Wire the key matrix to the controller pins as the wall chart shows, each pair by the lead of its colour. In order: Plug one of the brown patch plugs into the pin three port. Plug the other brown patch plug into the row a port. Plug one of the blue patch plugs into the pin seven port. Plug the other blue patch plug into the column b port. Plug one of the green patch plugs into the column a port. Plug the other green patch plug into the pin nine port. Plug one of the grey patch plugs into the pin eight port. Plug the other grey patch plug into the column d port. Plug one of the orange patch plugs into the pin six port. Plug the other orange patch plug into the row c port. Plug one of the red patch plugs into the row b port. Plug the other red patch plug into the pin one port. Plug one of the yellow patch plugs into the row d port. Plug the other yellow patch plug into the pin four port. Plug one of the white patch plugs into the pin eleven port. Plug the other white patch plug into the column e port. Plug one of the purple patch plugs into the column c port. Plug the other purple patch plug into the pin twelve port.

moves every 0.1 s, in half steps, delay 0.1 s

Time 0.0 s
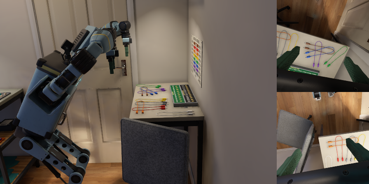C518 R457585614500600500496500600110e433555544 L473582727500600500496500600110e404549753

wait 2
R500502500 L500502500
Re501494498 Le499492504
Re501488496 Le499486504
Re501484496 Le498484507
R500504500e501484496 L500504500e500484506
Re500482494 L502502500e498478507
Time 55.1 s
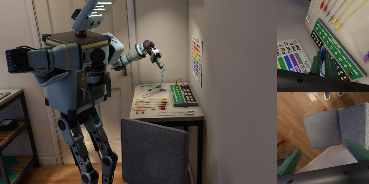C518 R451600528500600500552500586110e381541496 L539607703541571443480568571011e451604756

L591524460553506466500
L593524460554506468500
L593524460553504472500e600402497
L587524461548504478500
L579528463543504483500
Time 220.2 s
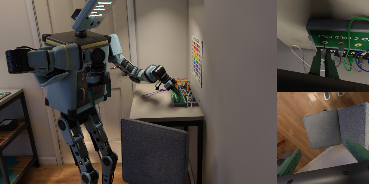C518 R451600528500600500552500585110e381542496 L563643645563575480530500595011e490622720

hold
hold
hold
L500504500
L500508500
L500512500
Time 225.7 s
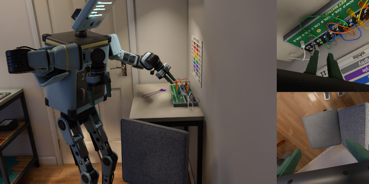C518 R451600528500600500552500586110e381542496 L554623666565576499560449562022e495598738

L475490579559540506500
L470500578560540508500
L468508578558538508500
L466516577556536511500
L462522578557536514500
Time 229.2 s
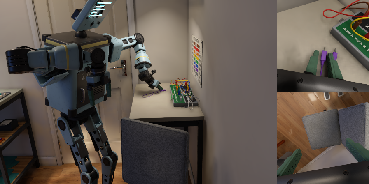C518 R451600528500600500552500586110e381542496 L537657730559567545561500421022e492558750

L500504500
hold
hold
L500504500500500500478
hold
hold
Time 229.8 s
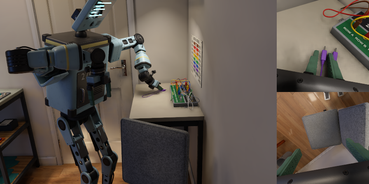C518 R451600528500600500552500586110e381542496 L537658730559566545561500421019e492559751

L500500500
hold
hold
hold
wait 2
L500480500500500498500
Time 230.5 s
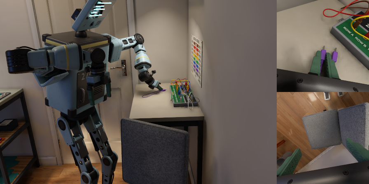C518 R451600528500600500552500586110e381542496 L536658730559567545561500421011e492559751

L499456496495496497500
L498438484481486490500
L497430472466474482500
L498426459455466476500
L500426451448462474500
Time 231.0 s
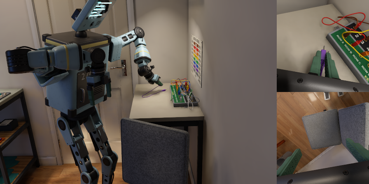C518 R451600528500600500552500585110e381541496 L536645727560568542568484429011e493544747

L504432443446458474500
L509442436444458475500
L514452433445458477500
L518458432443456479500
L524466430441456480500
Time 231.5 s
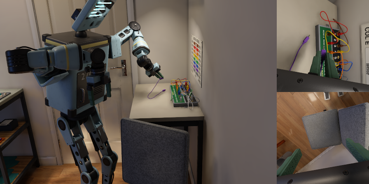C518 R451600528500600500552500586110e381542496 L538628710563571531578441479011e487537749

L527472429442456482500
L531480428442456484500
L535488427441456486500
L538496429441456488500
L540504430442454490500
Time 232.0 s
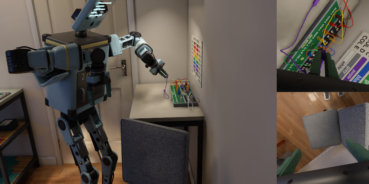C518 R451600528500600500552500586110e381542496 L546621691565574517561436547011e490558752

L543514433442454490500
L546522437442454492500
L545532441441454494500
L542544446441456496500
L533558461452464498500
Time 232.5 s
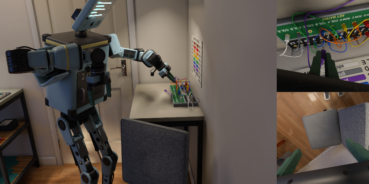C518 R451600528500600500552500585110e381542496 L558625672565575505524474593011e496589742

L523568476467474500500
L510564489482488501500
L501552498
L500528502
hold
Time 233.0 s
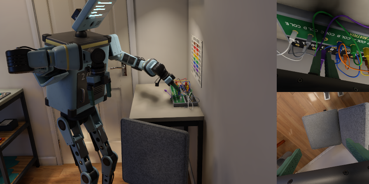C518 R451600528500600500552500586110e381542496 L564641666566575497504500600011e493603737

hold
L500506500
L500510498
L500512498
L500512500
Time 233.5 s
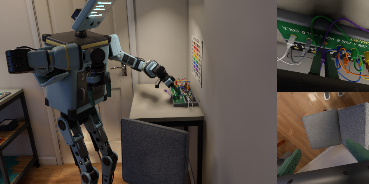C518 R451600528500600500552500585110e381542496 L564644666566575497504500600011e492604737

L500512500
L500512500
L500512500
L500512500
hold
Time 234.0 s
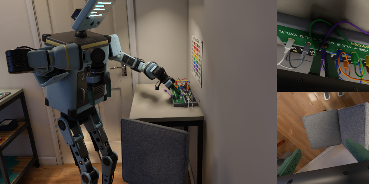C518 R451600528500600500552500586110e381541496 L564646666566575497504500600011e492606736

hold
hold
L500514500
L500522502
L500526502501500504500
L500530502501498506500
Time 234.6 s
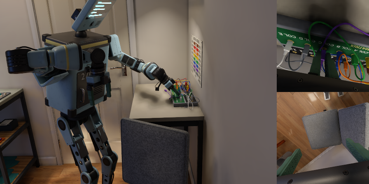C518 R451600528500600500552500586110e381542496 L564648666566575497504500600011e491606736

L500536502500498508500
L499536502500500508500
L499538504
L499536504
L500528502502500508500
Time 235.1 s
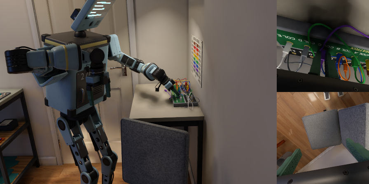C518 R451600528500600500552500586110e381541496 L564649666566575497504501600011e491607736

L500518502501500506500
L500508502501500504500e504494501
L500498500502500501500
hold
L500496500
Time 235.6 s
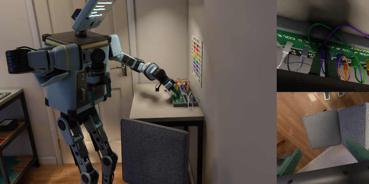C518 R452600528500600500552500585110e381542496 L564649666566575497504500600011e492606736

hold
hold
L500500500
hold
hold
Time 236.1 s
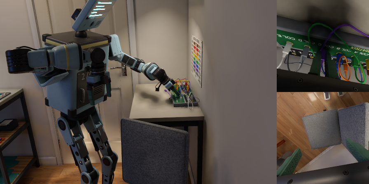C518 R451599528500600500552500586110e381541496 L564649666565576498504500600011e492606736

hold
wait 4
L500500500500500500511
hold
hold
hold
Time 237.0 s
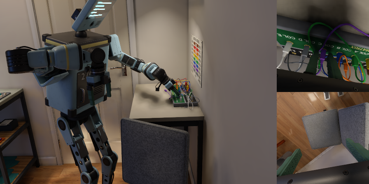C518 R451600528500600500552500586110e381541496 L564649666566575498504500600022e492606736

hold
L492490500
L482472501
L470450505506504500500
L462434512517508502500
L460426520533516506500
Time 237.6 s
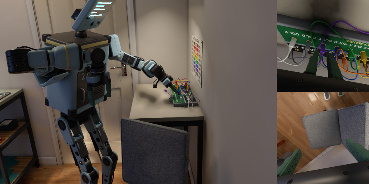C518 R451600528500600500552500586110e381541496 L559641667565576499506496600022e492603738

L460426531548524511500
L464434538558530516500
L470448543561534520500
L472462546560536524500
L475474550561536528500
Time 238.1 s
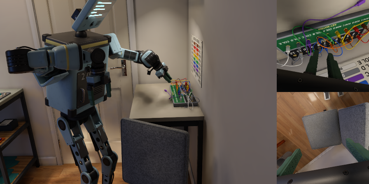C518 R451600528500600500552500585110e381541496 L549623676558579520535454582022e498591740

L479486547557534529500
L482498544549530531500
L484504543545530532500e507466504
L486512543543530532500e510452506
L486520543542528535500e509454504
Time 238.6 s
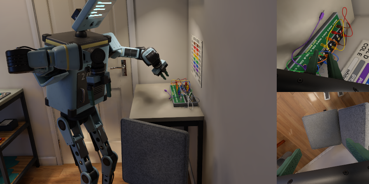C518 R451600528500600500552500586110e381541496 L544621689544579543571440537022e500584740

L485530545543528539500e508468500
L486540551544530544500e506478500
L487554553541532549500e504494499
L489560552537530550500
L490566550532526546500
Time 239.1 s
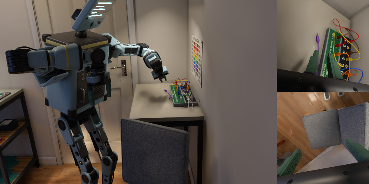C518 R452600528500600500552500586110e381542496 L540632702528573563595469493022e502576740

L495566547527522541500
L499556537519514528500
L501544529510508516500
L502526516504504507500
hold
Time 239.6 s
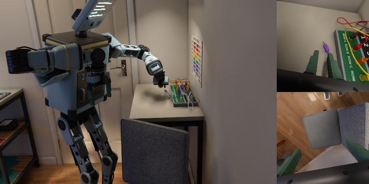C518 R452600528500600500552500586110e381542496 L539647713518567572597500476022e502580739

hold
L510506516500488500506
L521512534500476500500
L525514541498472500500
L524516539498474499500
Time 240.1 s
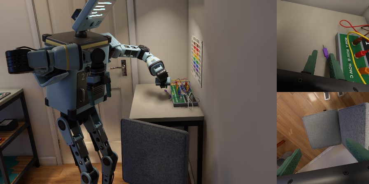C518 R451600528500600500552500585110e381542496 L542649718509566574599500487028e502581739

L517520527500482498500
L508526515500492500500
L503526505500498500500
L500524500
L500518500
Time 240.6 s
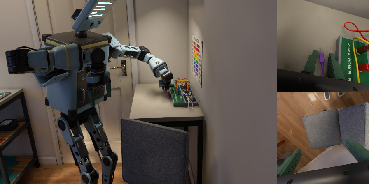C518 R451600528500600500552500585110e381542496 L545655723501567574600500499028e503583738

L500512500
L500508500
hold
L500506500
L500506500500500500472
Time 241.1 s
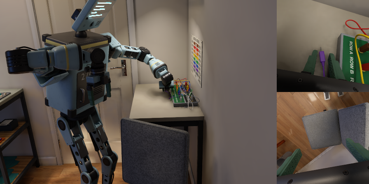C518 R451600528500600500552500585110e381542496 L545657723501567575600500499028e503584737

hold
hold
hold
hold
hold
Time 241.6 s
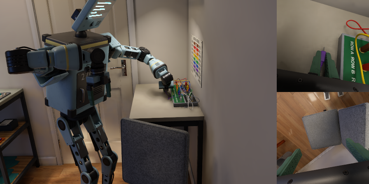C518 R451600528500600500552500586110e381542496 L545657723501566575600500499011e504584737

hold
L504486499
L503462495497500497500
L500434485492494485500
L499416473489488474500
L502408458485484465500
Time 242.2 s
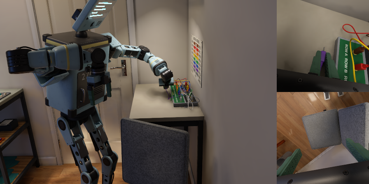C518 R452600528500600500552500585110e381542496 L545649721503568573600495500011e502581739

L507408445480482460500
L512412435477480458500
L517418428475478457500e512480491
L523428420471478458500
L528436416469476458500
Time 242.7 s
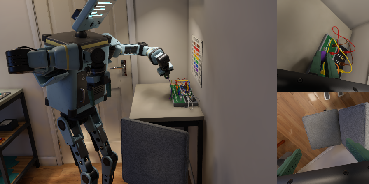C518 R451600528500600500552500585110e381542496 L548625706520577560589460522011e502573741

L531450412467474459500e529500466
L537458410463474460500
L543468409462474462500
L545478408460472465500
L549488407456472466500
